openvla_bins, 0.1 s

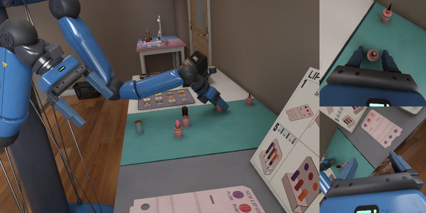R -155 0 598, 69 70 18, -48 63 -61, 94. L 266 -7 1108, 69 54 49, 39 29 -87, 56. Base. Camera 447, -11 -93 -36

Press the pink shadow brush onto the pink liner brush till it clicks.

128 128 128 128 128 128 255 128 128 128 128 128 128 44 128 128 128
